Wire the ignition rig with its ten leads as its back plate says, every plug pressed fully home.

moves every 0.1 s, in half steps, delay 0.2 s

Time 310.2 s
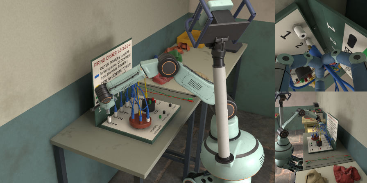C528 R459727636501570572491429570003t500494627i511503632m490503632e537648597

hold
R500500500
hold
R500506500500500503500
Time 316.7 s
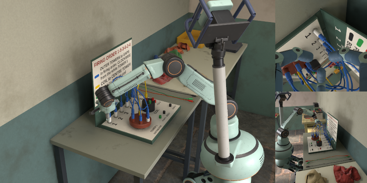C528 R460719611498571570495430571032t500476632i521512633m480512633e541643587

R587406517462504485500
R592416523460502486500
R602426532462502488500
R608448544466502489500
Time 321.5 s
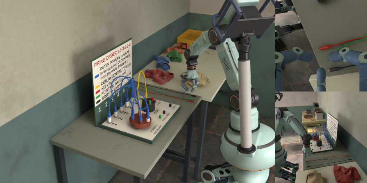C528 R592742710504598480482521596032t500476632i521512633m480512633e614628658

R500518500
R501540499
R500560497
R500570497
R500566497
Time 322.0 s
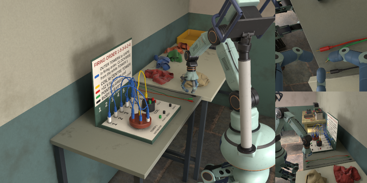C528 R592746710504598479483521596032t500476632i521512633m480512633e613629660

R501554496
R498538493
R491524489
R486510480
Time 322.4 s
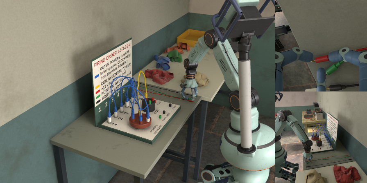C528 R592759710504598479482521596032t500476632i521512633m480512633e610635667

R481502473
R481494473
R486488480
R493476490
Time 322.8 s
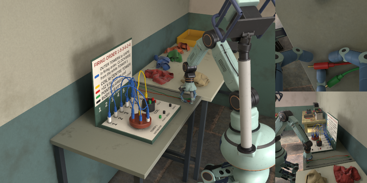C528 R589763706504598480482521596032t500476632i521512633m480512633e608636666

R499470499
R501478501
hold
hold
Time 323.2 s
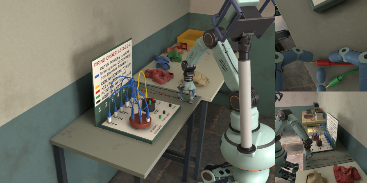C528 R588759703504598480482521596032t500476632i521512633m480512633e608633662

hold
hold
R500500503497490497500t500506500i495498500m505497500
R500500506491478494500
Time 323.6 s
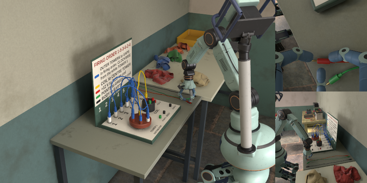C528 R588758703504598480482521596032t500476632i521512633m480512633e609632662

R499500510487466490500i495497500
R497498511483456486500t500504500i497498500m503498500
R497498509481452485500t500504497i493495495m508495495
R499500510480450486500t500502500i499499500m501499500
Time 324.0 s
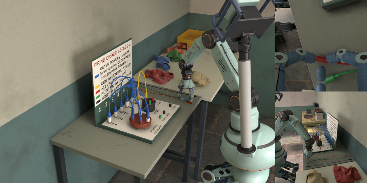C528 R588757705513596474466529590021t500481632i516509633m484509633e607635664

R499500510480450486500t500504497i492495495m508495495
R499500510481450485500t500498502i501501502m498501502
R497500509483452486500t500499502i502502502m497502502
R497500509483452486500t500498502
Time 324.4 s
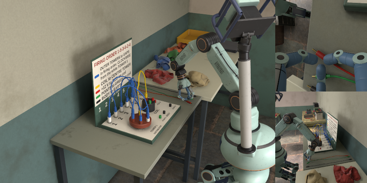C528 R588757707534589470440545566010t500485630i511506630m490506630e600643669

R499500507486462489500
R501500504490474493500
R500500503496486496500i501500500
R500500500
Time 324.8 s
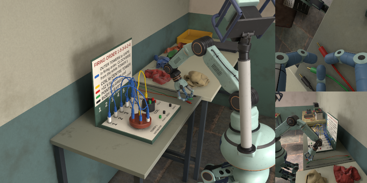C528 R588757708550582472429557542017t500483633i514508633m486508633e595649670

hold
hold
R500514500500504500500
R500526500
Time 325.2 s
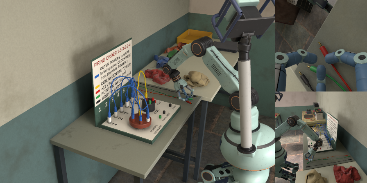C528 R588756709553581474428559536017t500483632i514508633m486508633e594650670

R500526500500502500500
R499520499
R497512497
R496506496
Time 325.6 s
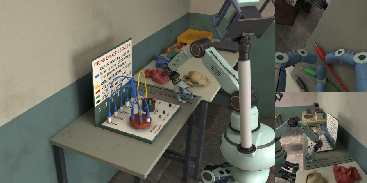C528 R588761709552581473428559537017t500483632i514508633m486508633e593652672

R499508496m501502500
R501510499
hold
Rm502504501
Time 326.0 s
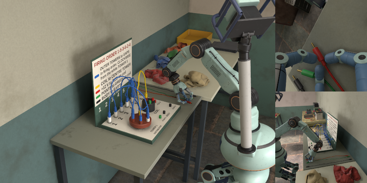C528 R588762708552581474428559538017t500483632i514508632m484505632e592653672

Rm502505501
hold
Ri499502501m502506502
Rm502507502
Rt500505500i496499501m505502501
R501504499m505500500
Rt500505500i495498500m505500500
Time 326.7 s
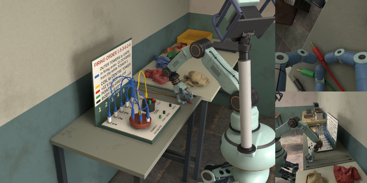C528 R588762708552581474428558538017t500483632i515507632m485506632e592653672

Rt500505500i495498499m505500500
R501506499t500499500i495497499m505500500
R501508499t500499500i499500499m505500500
Rt500502499i496497497m504500498
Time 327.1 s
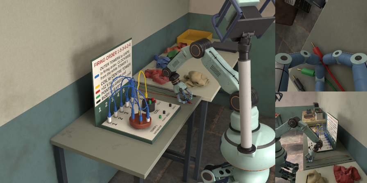C528 R588762708552581474428559538008t500489633i511506634m489504633e592653672

Rt500505498i493497495m506500496
Ri494497496
Ri493497495
Ri494497496
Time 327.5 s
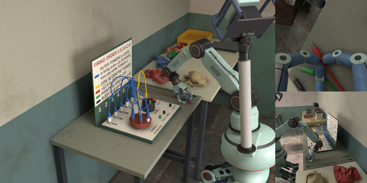C528 R588762708552581474428559538007t500489632i510506633m489503633e592653672

hold
hold
hold
hold
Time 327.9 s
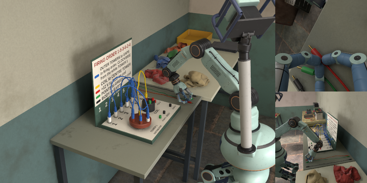C528 R588762708552581474428559538005t500490631i510505633m490503632e592653672

hold
hold
hold
hold
hold
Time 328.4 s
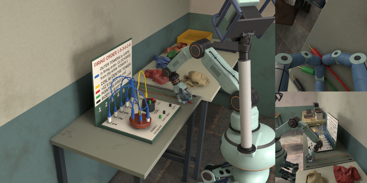C528 R588762708552581473428559538005t500490631i510505633m490503632e592653672

hold
hold
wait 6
R501488499
R501466496
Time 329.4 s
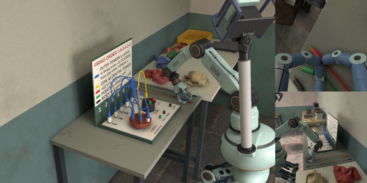C528 R588762708552581473428559538005t500490631i510505633m490503632e592653672

R501440490499500501500
R500424483497498506500t500501500i493497496m506499497
R500412469493494518500t500502499i493497495m507499496
R501404456489488531500i492496495m508499496
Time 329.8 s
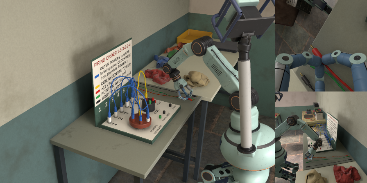C528 R588753707552581473428558537003t500492630i510505633m490503632e594648669

R502400446488484544500i491496494m508498495
R502398441487480551500t500502498i491496493m509498494
R499394435488476555500t500503498i490496492m510498494
R493394435491474558500i489496492
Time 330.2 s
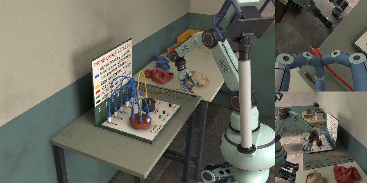C528 R587733697532590471412539526003t500493630i510504633m490502632e605631657

R478400440494476558500t500504498m511498493
R458410445497476558500t500504497i488495491m512497492
R424440463499474558500i487495490
R395472482501474557500t500505496i487494489m513496491
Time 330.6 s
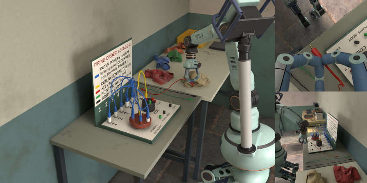C528 R583711683497595470400499507002t500494630i510504633m490502631e621616635

R380496495505476558500i486494489m514496490
R381508499507478559500i485494488
R380514492511478561500t500506495i485493487m515496489
R381518491514480558500i484493487m516495489
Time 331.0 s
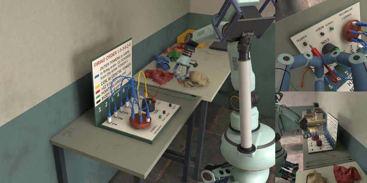C528 R560705679464588469410458487002t500494630i509503633m490502631e624614630

R383526495515482556500t500507495m516495488
R391538503515486551500
R422556505512492534500
R455568504506498517500
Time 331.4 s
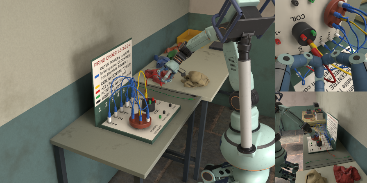C528 R537708678439572468434431472002t500494630i509503633m490501631e618617637

R482562502502500507500
R496548501
R500528500t500505496i486494488m514496490
Rt500503498i488495491m512498493
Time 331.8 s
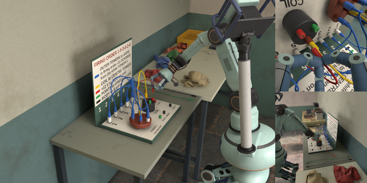C528 R525720678429563469447423465002t500494630i509504633m490502631e610623646

hold
hold
hold
R503504500501500496500
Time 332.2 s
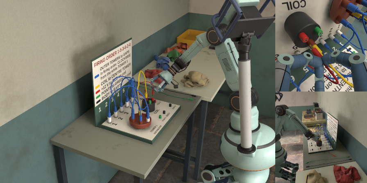C528 R525724678429563469447423465002t500494630i509503633m490501631e608624647

R506508497506500491500
R506508497505500489500
R504508496505500489500
R501508499
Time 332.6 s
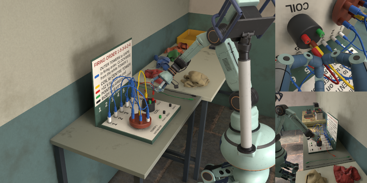C528 R526725678431566471444426464002t500494630i509503633m490501631e609624646

R497508500
R494506503
R493506502
R493506499
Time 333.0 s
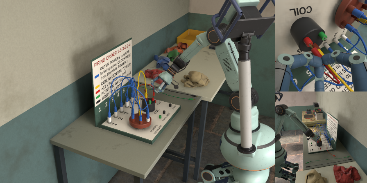C528 R527726678434570472441429462002t500494630i509503633m490501631e608624646

R494504500
R497504500
R500504500
R503504500
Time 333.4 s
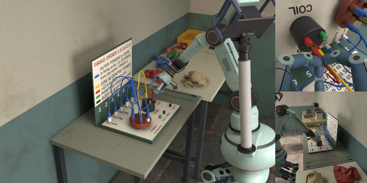C528 R525727678434570472441429462002t500494630i509504633m490501632e607625646

R504504499
R503504500
hold
Rt500504496i487494489m513497491
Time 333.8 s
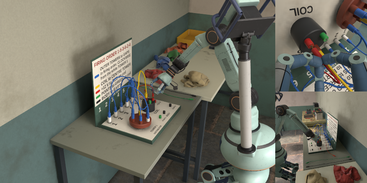C528 R526728678434570472441429462002t500494630i509504633m490502632e607625647

Rt500506496i485493488m515496490
Rt500507495i484493486m516495488
R500506500
R500512500
R500514500t500506495
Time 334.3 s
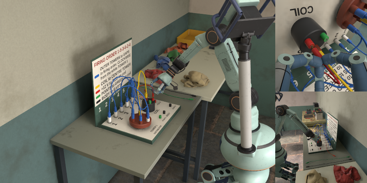C528 R526728678434570472441429462002t500494630i509504633m490502631e607625647

R500514500
R500516500
R499518499i485491487m517497488
R499518499m516497489
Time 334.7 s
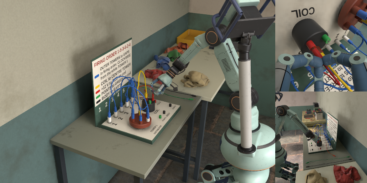C528 R526730678434569472441429462001t500495629i508505632m489500631e606626648

R499516501t500505496i486491488m516497490
R499516501t500502498i489492491m512498493
Rt500502498i489491491m512498494
Rt500503498i489490491m513497494
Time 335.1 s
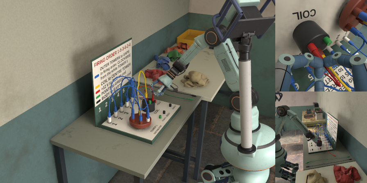C528 R526732678434569472441429462000t500496628i507508631m491501629e606626648

Ri489489490m513497493
R494510503
R494504503t500504497i488489489m514496492
R494498503i488488489m515496492
R496496501t500501500i492491493m510499496
